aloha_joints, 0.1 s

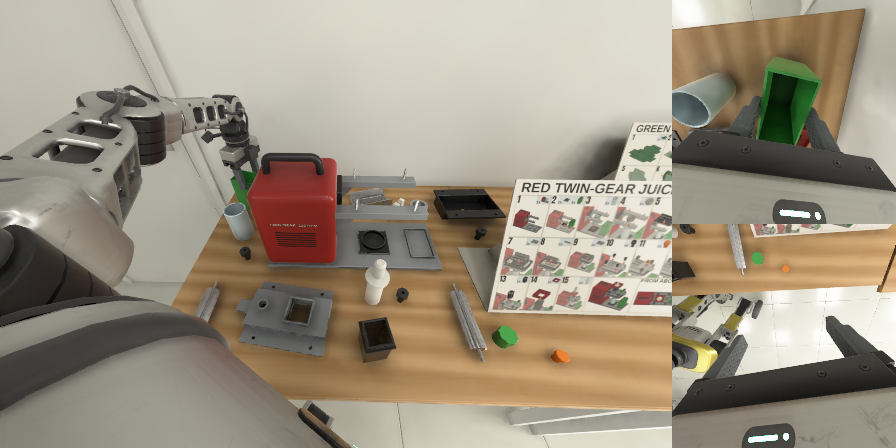R joints 145 60 -124 107 -62 98 1, 380 -300 358, 0 0 -100, 64 -77 0, 110. L joints 90 56 -113 37 -71 76 79, 483 584 111, 0 0 -100, 98 20 0, 61. Torso joints 437. Base. Head 31 45. Camera 110 42 512, 61 36 -71, 52 -86 0
[1.567, 0.986, -1.975, 0.638, -1.240, 1.328, 1.387, 0.55, 2.524, 1.047, -2.157, 1.859, -1.077, 1.713, 0.014, 1.00, 0.437, 0.000, 0.000, 0.000, 0.542, 0.786]

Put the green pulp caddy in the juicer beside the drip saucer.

[1.559, 0.972, -1.972, 0.610, -1.233, 1.341, 1.374, 0.19, 2.524, 1.047, -2.157, 1.858, -1.077, 1.713, 0.014, 1.00, 0.437, 0.000, 0.000, 0.000, 0.543, 0.784]
